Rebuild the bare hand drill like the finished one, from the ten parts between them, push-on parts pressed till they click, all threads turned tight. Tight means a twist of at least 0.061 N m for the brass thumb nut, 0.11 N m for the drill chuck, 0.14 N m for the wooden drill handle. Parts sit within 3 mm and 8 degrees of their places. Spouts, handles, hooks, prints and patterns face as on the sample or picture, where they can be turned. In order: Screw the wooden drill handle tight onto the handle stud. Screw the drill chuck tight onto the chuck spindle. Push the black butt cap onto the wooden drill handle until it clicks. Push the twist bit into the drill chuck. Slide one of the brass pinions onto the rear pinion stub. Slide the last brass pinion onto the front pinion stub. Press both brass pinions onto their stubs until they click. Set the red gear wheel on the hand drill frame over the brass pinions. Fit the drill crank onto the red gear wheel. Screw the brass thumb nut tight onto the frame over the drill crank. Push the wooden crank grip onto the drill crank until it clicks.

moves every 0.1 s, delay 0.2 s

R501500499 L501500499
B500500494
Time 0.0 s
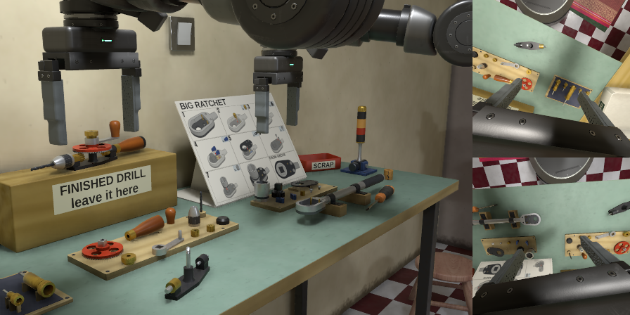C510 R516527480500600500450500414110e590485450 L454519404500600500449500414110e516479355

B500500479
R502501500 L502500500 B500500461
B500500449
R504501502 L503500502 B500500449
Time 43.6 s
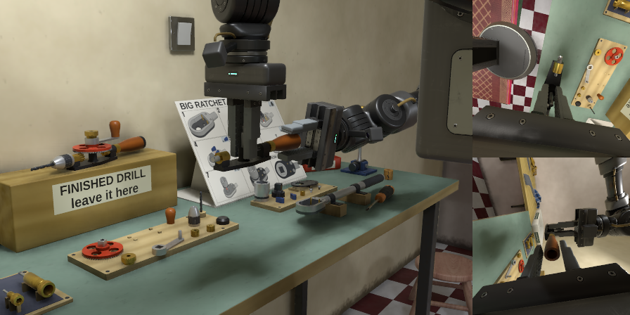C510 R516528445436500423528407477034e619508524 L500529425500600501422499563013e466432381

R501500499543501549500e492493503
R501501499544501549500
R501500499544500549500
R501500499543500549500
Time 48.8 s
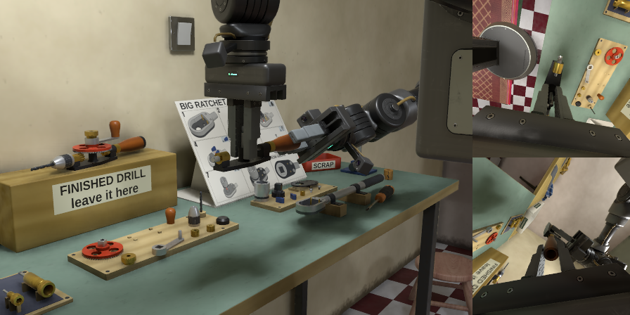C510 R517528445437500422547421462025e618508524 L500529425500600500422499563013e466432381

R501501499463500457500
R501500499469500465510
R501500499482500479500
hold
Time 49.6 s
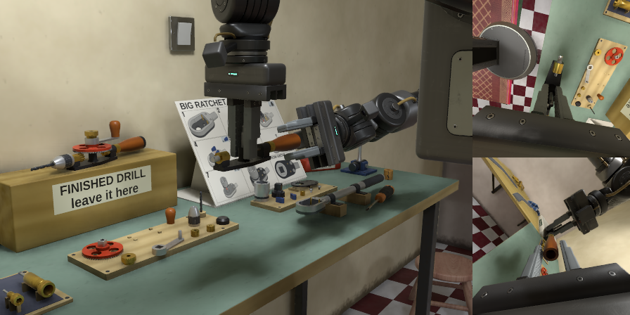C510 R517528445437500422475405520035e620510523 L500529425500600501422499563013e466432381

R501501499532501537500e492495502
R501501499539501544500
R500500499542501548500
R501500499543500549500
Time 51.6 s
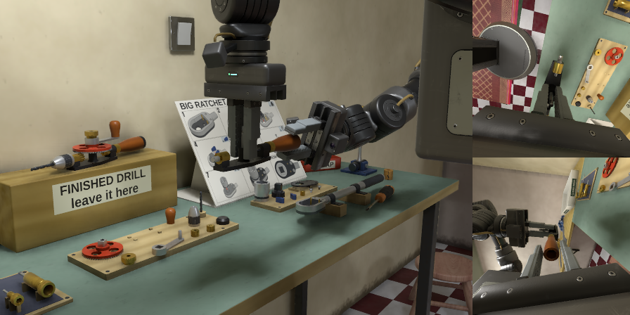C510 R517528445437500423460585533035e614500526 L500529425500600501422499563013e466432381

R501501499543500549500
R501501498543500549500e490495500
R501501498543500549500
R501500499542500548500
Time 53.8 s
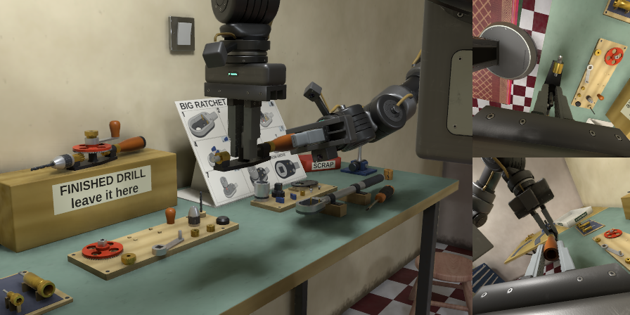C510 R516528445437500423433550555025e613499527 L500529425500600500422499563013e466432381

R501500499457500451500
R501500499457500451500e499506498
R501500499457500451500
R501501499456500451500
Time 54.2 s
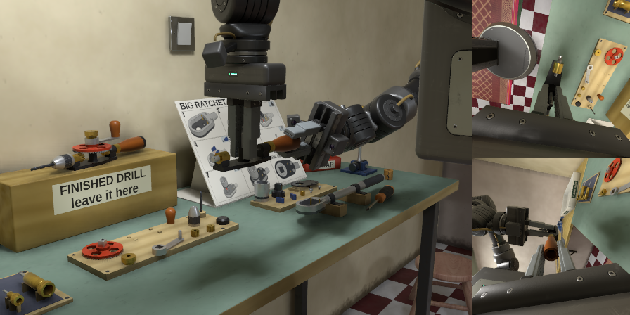C510 R516528445437500423487599511025e614501526 L500529425500600501422499563013e466432381

R501500499457500451500e499507497
R501500499457500451500
R501500499457500451500e498505498
R501501499457500451500
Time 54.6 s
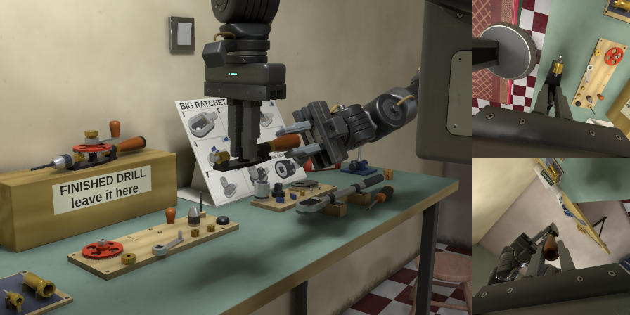C510 R516528445437500422551576459025e616503525 L500529425500600501422499563013e466432381

R500500499457500452500
R501500499457501451500e498507497
R501500499457501451500
R501500499457500451500
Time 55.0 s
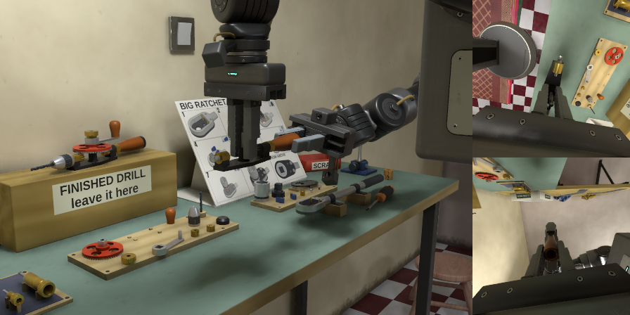C510 R516528445437500422578497437025e617506525 L500529425500600501422499563013e466432381

R500501499457500451500e498507497
R500501499457500451500
R501501499457501451500e498505498
R501500499458500452500
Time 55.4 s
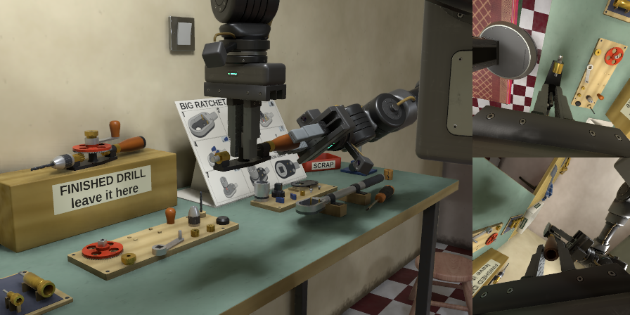C510 R516528445437500422548421462025e618508524 L500529425500600501422499563013e466432381

R501500499463500457500
R500500499470500466510
R501501499482501479509
R501501499492500491500
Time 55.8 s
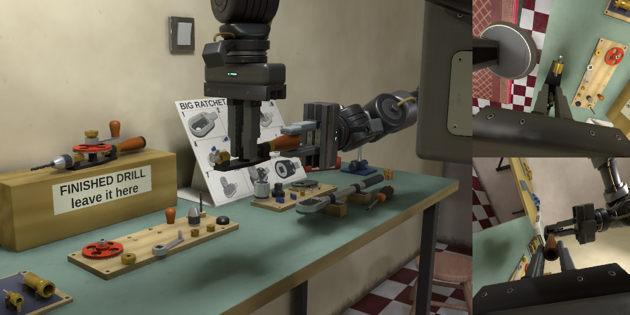C510 R516527445437500422488401510025e619510523 L500529425500600500422500563013e466432380

hold
R501500499502500502500
R501500499511500512500e493497501
R501500499521500525500
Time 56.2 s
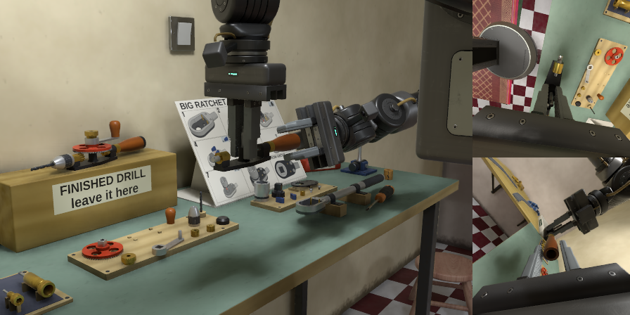C510 R516528445437500422475405520034e620511523 L500529425500600501422499563013e466432381

R501501499532500537500
R501501499539501544500e492494502
R501500499542501548500
R501500498543500549500
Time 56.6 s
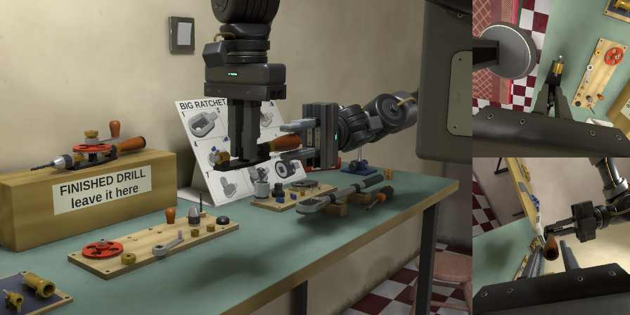C510 R516528445437500422512401490034e619509523 L500529425500600501422499563013e466432381

R501501498543500549500e491494502
R500500499544500549500
R501501499544500549500
R501501499544500550500
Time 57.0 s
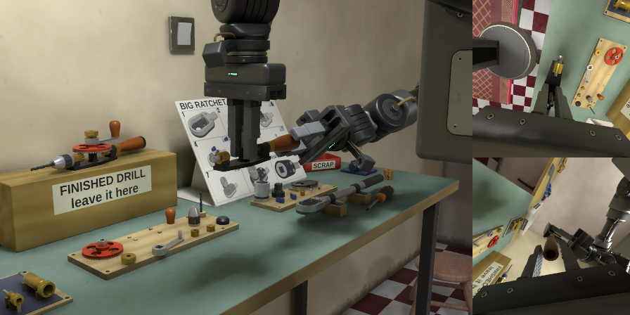C510 R516528445437500423567449446034e617506524 L500529425500600501422499563013e466432381

R501501499542500549500e491496501
R501500499543501549500
R501500499543501549500
R501501499543500549500e492494502
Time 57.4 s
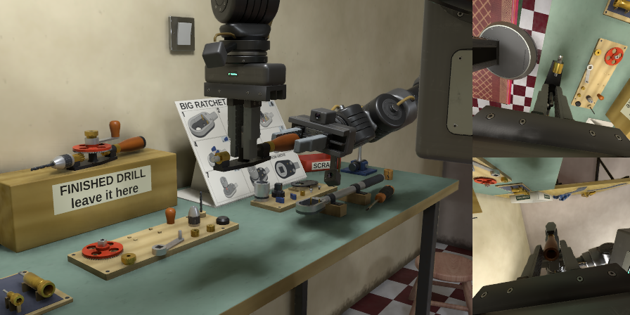C510 R516528445437500422573534441034e616504525 L500529425500600501422499563013e466432381

R501501499543500549500
R501501499543500549500
R501501499543500549500e491494501
R501500499543500549500
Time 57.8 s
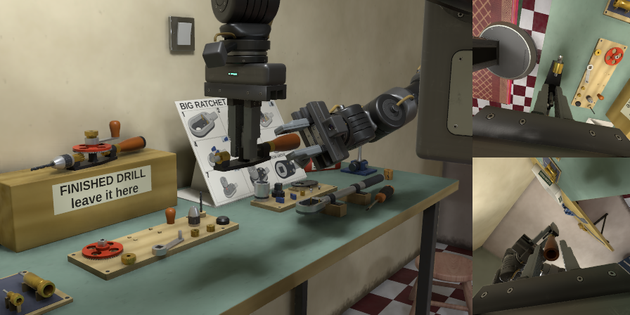C510 R516528445437500423533590473034e615502526 L500529425500600501422499563013e466432381

R501500499542501549500
R501501498543501549500e491495501
R501501499543500549500
R501500499543500549500
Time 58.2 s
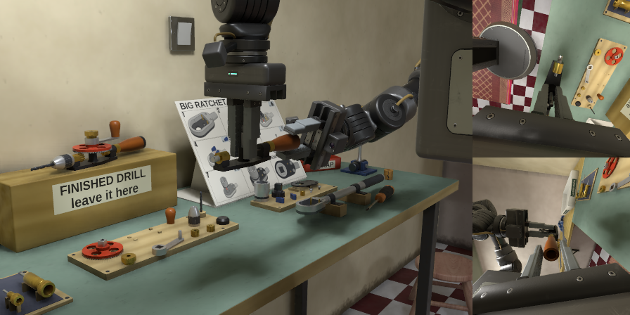C510 R516528445437500423459585533034e613500526 L500529425500600501422499563013e466432381

R501500499543500549500e491495500
R501500498543500549500
R501500499543500550500
R501501499542500548500e491496500
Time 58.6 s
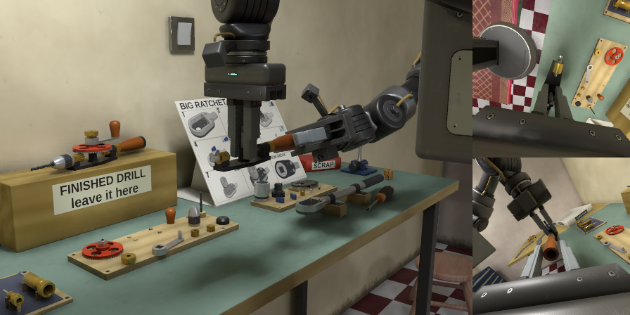C510 R516527445437500423423514563034e611497527 L500529425500600501422499563013e466432381

R501501499537501542500
R501500499530500535482
R501501499518500521500
R501500499508500509500
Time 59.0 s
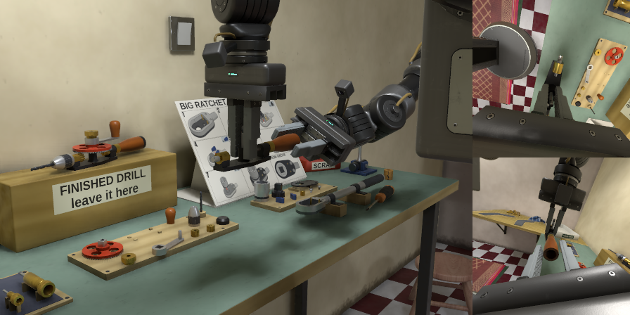C510 R516528445436500423440437550034e610496527 L500529425500600501422499563013e466432381

hold
hold
hold
hold
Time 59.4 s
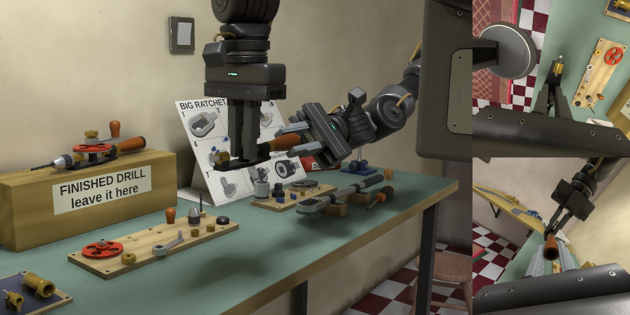C510 R516527445437500423449425542025e610495527 L500529425500600501422499563013e466432381

hold
R501501499490500488500e496500500
R501501499478500475500
R501500499466500462500
R501500498462500457500e499506498
R501500498468500464500
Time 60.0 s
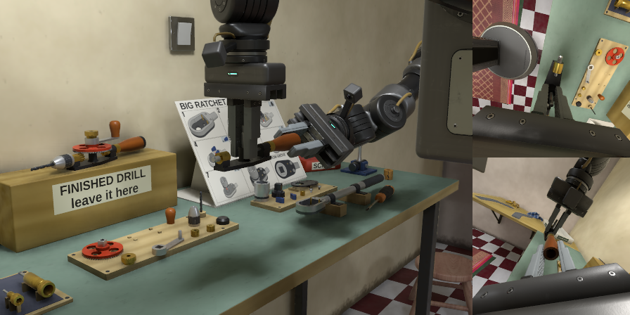C510 R516528445437500423435446554025e610496527 L500529425500600500422500563013e466432380

R501500499513500515500 L501500499501500501500
hold
hold
hold
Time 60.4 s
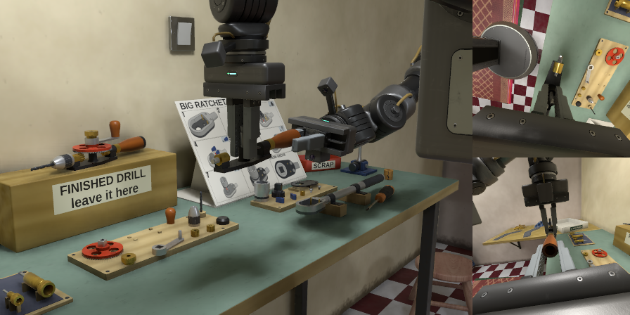C510 R516528445437500423427467560025e611496527 L500529425500600501422499563013e466432380

hold
R501501499495500494500 L501500498499500499500
R501501499489500489500
R501501499486500485500
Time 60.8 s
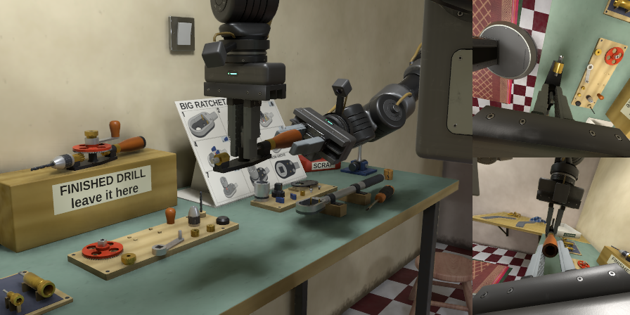C510 R516528445437500422430456557025e610496527 L500529425500600501422500563013e466432380

R501500500486500484500
R502500500486500484500
R501500500486501484500
R501501500488501486500
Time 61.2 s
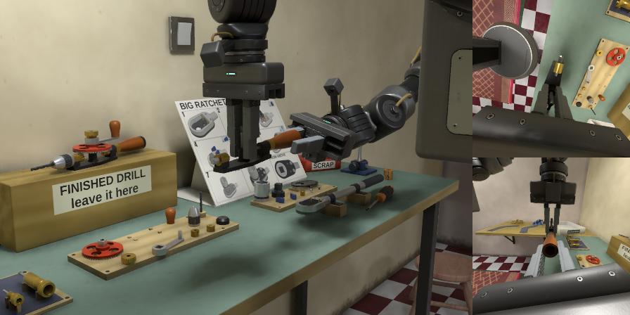C510 R516528445437500422424481562025e611497527 L500529425502600500422501562013e465432380

R501500500489500488510
R501500500493500493509
hold
hold
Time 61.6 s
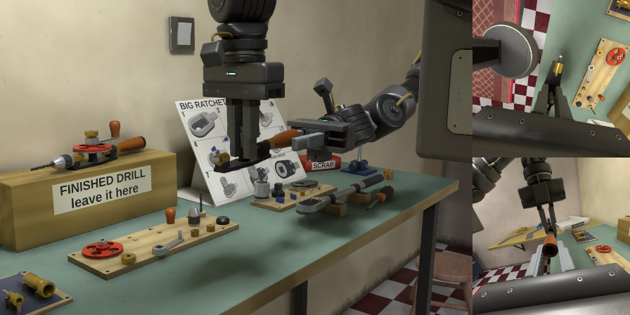C510 R516528445437500422422505563025e612498527 L500529425502600500422501562013e465432380

hold
hold
R503501500e496497501
R505501503
R509501509500500499500
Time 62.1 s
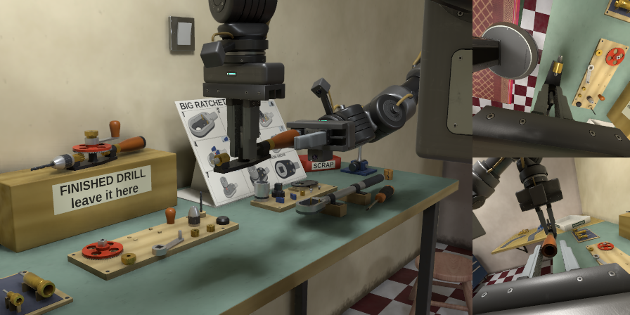C510 R516528445437500423423507563034e612498527 L500529425501600500422501563013e466432380

R512501514501500498500
R510503519504500496500
R504506520509500492500
R490511519514500486500
